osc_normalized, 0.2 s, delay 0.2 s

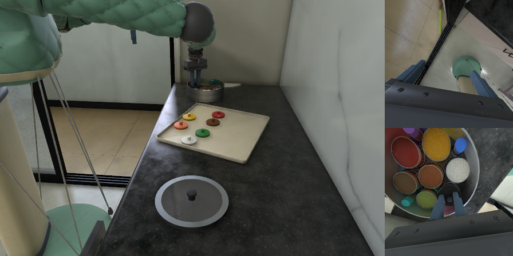R 734 222 56, 0 0 -100, -96 -28 0, 21. L 458 453 240, 0 0 -100, 0 -100 0, 110. Base. Camera 393 -1066 515, 22 85 -47, 97 -24 0

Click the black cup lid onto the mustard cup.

[-0.007, -0.021, 0.098, 0.000, 0.000, 0.000, 0.61, -0.007, -0.003, 0.004, 0.000, 0.000, 0.000, -1.00, 0.000, 0.000, 0.000]
